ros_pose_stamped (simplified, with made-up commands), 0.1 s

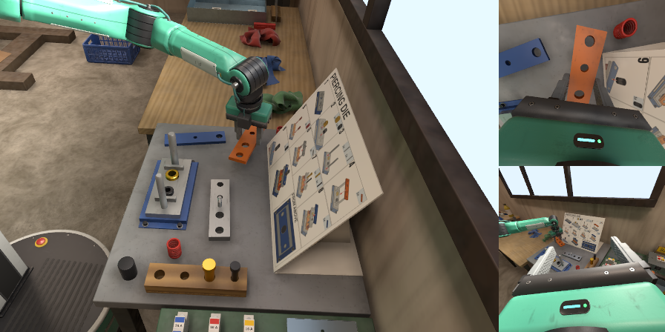R 451 -311 412, 77 62 -15, 63 -77 11, 110. L 736 238 65, 4 15 -99, 97 -24 0, 48. Camera 785 -515 671, -4 72 -69, 99 11 5
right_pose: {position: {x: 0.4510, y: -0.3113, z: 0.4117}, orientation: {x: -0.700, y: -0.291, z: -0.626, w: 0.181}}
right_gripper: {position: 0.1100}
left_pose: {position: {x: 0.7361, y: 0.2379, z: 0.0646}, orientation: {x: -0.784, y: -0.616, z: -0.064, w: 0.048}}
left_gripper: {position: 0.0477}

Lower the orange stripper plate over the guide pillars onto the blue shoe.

right_pose: {position: {x: 0.4507, y: -0.3114, z: 0.4115}, orientation: {x: -0.700, y: -0.291, z: -0.627, w: 0.181}}
left_pose: {position: {x: 0.7266, y: 0.2252, z: 0.1081}, orientation: {x: -0.866, y: -0.494, z: -0.070, w: 0.039}}
left_gripper: {position: 0.0376}
